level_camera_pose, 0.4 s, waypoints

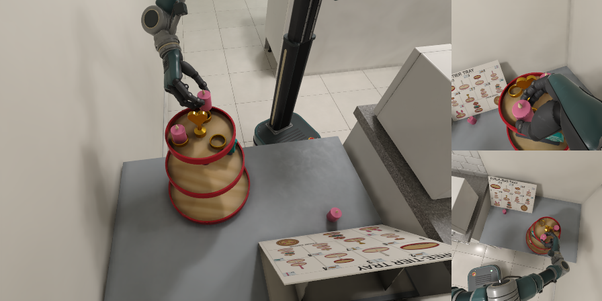R -75 441 492, 71 65 -26, -36 2 -93, 30, tips 14 24 124, 24 69 125, 6 69 125, -10 43 55, -22 42 51. Base. Camera 1579, -2 81 58, 100 3 0
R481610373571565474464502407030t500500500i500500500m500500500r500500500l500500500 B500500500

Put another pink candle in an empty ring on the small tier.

R479613369571565472463502407016t501511498i499494499m500495499
